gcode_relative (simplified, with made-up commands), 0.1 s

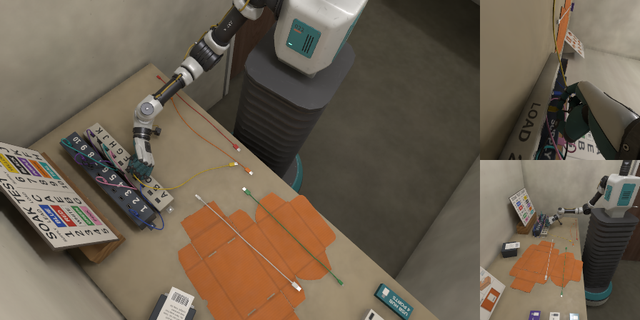R 590 -290 879, 89 -11 -43, 19 97 15, 0, tips 17 40 106, 22 54 108, 6 44 64, -10 43 56, -22 41 51. Base. Camera 813 158 2041, -39 -13 -91, -53 84 11

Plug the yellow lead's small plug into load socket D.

M100 (thumb) 0.1 -2.2 0.9
M100 (index) -0.4 2.6 0.8
M100 (middle) 0.0 -0.9 2.6
M100 (ring) 0.1 -0.6 2.1
M100 (little) 0.0 -0.5 1.7
